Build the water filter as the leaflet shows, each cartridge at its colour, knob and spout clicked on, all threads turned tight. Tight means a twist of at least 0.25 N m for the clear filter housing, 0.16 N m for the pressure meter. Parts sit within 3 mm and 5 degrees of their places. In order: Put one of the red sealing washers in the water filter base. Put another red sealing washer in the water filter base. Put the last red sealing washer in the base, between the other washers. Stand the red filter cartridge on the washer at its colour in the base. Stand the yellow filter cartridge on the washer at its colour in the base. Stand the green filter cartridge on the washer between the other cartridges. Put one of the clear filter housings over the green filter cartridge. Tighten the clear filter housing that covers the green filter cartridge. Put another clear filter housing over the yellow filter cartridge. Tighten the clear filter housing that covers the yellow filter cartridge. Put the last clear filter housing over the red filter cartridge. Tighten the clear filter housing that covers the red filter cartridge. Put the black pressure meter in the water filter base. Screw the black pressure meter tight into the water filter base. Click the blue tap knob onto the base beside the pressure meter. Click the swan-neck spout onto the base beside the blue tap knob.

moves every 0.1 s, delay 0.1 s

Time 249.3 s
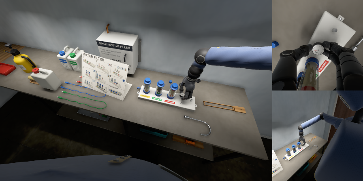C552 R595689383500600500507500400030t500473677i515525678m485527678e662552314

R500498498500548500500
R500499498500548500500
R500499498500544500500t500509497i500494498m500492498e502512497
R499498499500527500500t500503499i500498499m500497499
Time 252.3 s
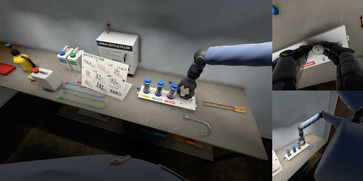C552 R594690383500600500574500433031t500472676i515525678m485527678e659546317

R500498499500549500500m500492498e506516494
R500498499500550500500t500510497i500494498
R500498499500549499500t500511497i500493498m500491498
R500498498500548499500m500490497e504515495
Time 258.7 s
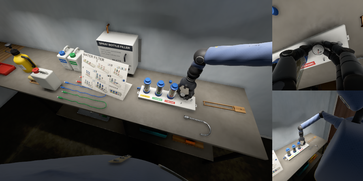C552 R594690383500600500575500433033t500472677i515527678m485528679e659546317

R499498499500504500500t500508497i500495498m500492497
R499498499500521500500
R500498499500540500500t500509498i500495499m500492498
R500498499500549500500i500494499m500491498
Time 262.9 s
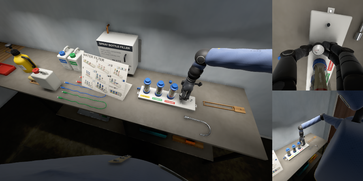C552 R595690382500600500471500404028t500474676i515524678m485526678e663556313

R499498498500545499500t500521492i500486495m500483494e502512497
R499498498500528499500t500507498i500495499m500494499
R499498499t500499500i500501500m500501500
R499498499500501500500t500498500i500502500m500502500
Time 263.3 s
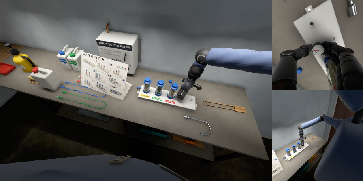C552 R595689382500600500427500431030t500473677i515524678m485527678e664559311

Rt500497500i500503500m500503500
Rt500497500i500504500m500504500
Rt500496500i500506500m500505500
R499499500m500502500
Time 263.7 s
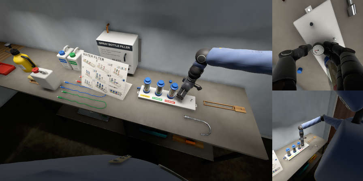C552 R595689382500600500427500431038t500469677i515528678m485531679e664559311

hold
hold
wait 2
R499498499500497500500
R499498500500480500500
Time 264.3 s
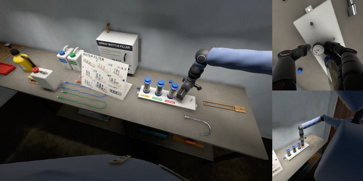C552 R595689382500600500427500431043t500467677i515532678m485532679e664559311

R499499500500462500500
R498499500500454500500e496489505
R497498501500452500500
R498498501500452500500
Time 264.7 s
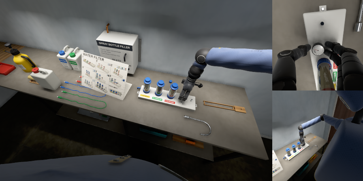C552 R595690382500600500467499406043t500467677i515532678m485532679e663556313

R498498500501451500500
R498497500501451500500t500506500i500495500m500494500e495483506
R497499499500451500500
R497498500500454500500t500506500i500495500m500494500
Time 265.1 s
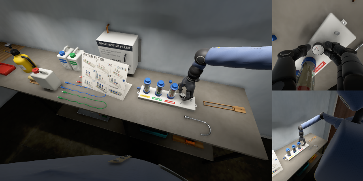C552 R595690383500600500540500408040t500468677i515531678m485531679e661550315

R498498499500471500500t500505499i500495500m500499499
R499498499t500501499i500495500
Rt500506498i500497499m500493498
R499498499500503500500t500516494i500490496m500486496
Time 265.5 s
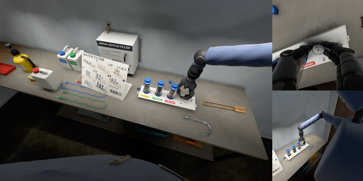C552 R594690383500600500575500434032t500472677i515527678m485528679e660546317

R499498499500518499500t500521492i500487495m500483495
R500498499500535499500i500488496
R500498499500543500500t500521492i500488496m500483495e505514495
R500498499500545500500t500523491i500486495m500481494
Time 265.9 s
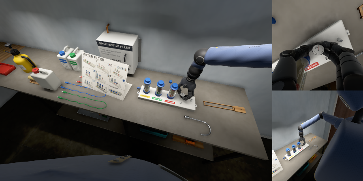C552 R595690383500600500555500417029t500473676i515524677m485526678e660549316

R500498499500544500500t500526489i500483494m500479493
R500498499501543500500t500527489i500482494m500478493e505514494
R500498498501537500500
R500498498500530500500i500483494
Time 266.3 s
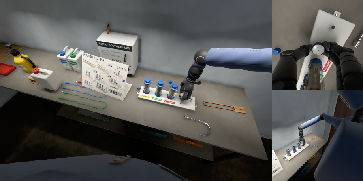C552 R595691383500600500492500400028t500474676i515524677m485526678e662556313

R499498499500526500500
R499498499500526499500
R499498498500527499500e500506500
R498498499500526500500
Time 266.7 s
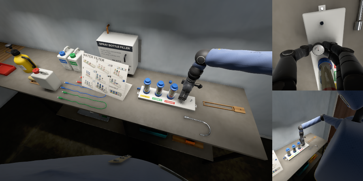C552 R595691382500600500456500410028t500474676i515523677m485527678e664559312

R498498500500517500500i500486495m500475491
R497498501
hold
hold
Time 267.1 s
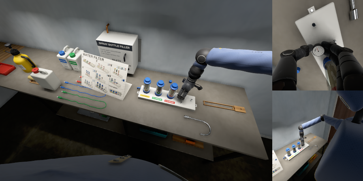C552 R596690382500600500433500426026t500475676i515520677m485529678e664559311

Rt500513496i500494498m500486497
Rt500501500i500499500m500499500
Rt500499500i500501500m500501500
Rt500498500i500503500m500502500
Rt500497500i500504500m500503500
Rt500493500i500509500m500506500
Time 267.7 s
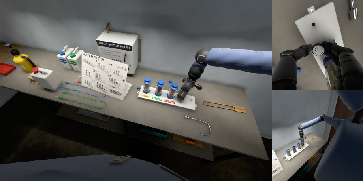C552 R595689382500600500432500427031t500472677i515523677m485531679e664559312

Rt500493499i500510500m500503499
Rt500495500i500509500m500501499
Rt500498500i500504500
Rm500499500
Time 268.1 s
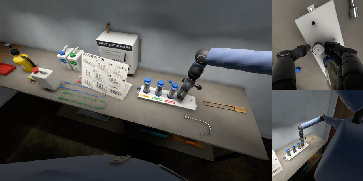C552 R595689382500600500432500427046t500465676i515533678m485534678e664559312

Ri500499500
hold
hold
R499484499
R499468499501500500500t500504500i500497500m500496500
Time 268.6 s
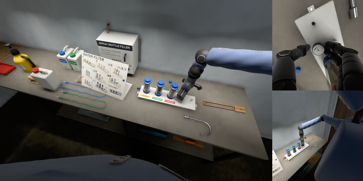C552 R595689382500600500432500427046t500465676i515534678m485533678e664559312

R498455499504502499500t500502499i500499500m500498499
R498449498508505499500t500509498i500494499m500493498e513475487
R499447497512506498500t500501500i500499500m500499500
R498448498515505497500t500507499i500495499m500494499
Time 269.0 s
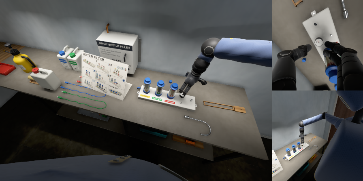C552 R595669382502600509428507431036t500471675i515530677m485529677e668550307

R498450498515505498500t500498501i500500501m500501501e515480479
R498448499514506499500t500504500i500497500m500497500e512477481
R497447501510506500500t500496501i500501501m500503501e508475485
R496453505505507501500t500497501e502475493
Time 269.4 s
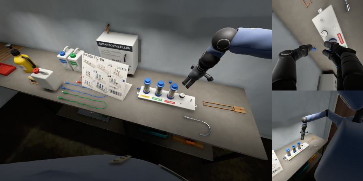C552 R595647382506595530423524441032t500473676i515528677m485527677e675540298

R493476519502508502500e492478508
R490503532501509503500e486492519
R490524536502508503500e485510522
R491536533502506503500
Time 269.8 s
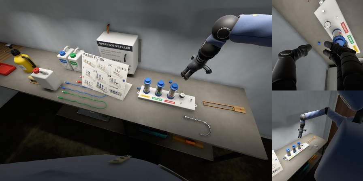C552 R593640391506594533416523450037t500469677i515529678m485529678e671531302

R492540531502505503500
R492540530501505503500
R491540531497505503500
R490539532492505503500e470524533
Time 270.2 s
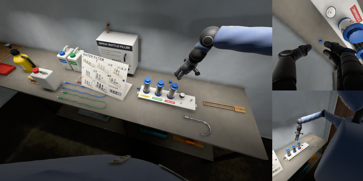C552 R589658407505594532411519459037t500469677i515529678m485530678e664541311

R490537532488505503500e463521537
R491536530485505503500
R492536528485505503500
R492534529487505503500
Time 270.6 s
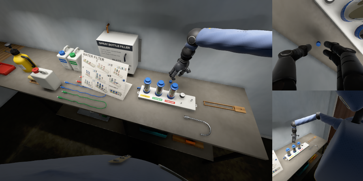C552 R586675420502599512407506463037t500469677i515529678m485530678e649551326

R493533522491504501500
R495530514495503500500
R497517506
R498505501
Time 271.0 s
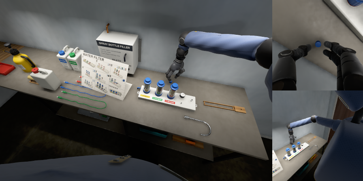C552 R584689428499600499405499468037t500469677i515529678m485530678e631561338

hold
hold
hold
hold
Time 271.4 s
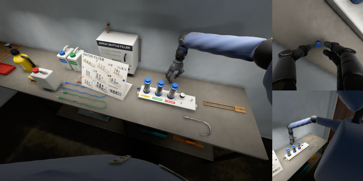C552 R584690429500600500405500468037t500469677i515529678m485530678e630563339

hold
hold
hold
R500510500e492507504
R500522501
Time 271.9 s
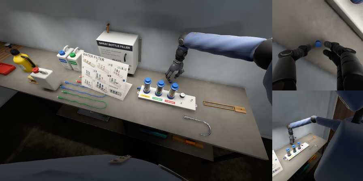C552 R584690429500600500405500468037t500469677i515529678m485530678e630563339

R499523501
R498516500
R499506499
hold
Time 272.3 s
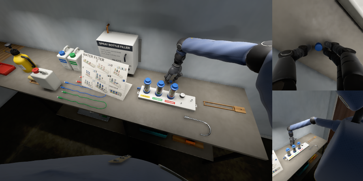C552 R584700429500600500405499468037t500469677i515529678m485530678e627568339

R499499499
Rt500504500i500496500m500496500
Rt500512500i500488500m500488500
R499498499t500512500i500488500m500488500
